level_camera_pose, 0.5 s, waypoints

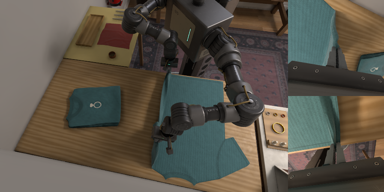R 150 948 679, 7 100 -2, -98 7 18, 5. L 47 851 180, -26 96 -7, -95 -25 16, 4. Base. Camera 1016, -2 89 46, 100 3 0
R537737420507600498402507518005 L512713295474596493405475516004 B500500500

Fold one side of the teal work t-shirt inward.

R540737419508600499402508518006 L523713293469595495406470516000
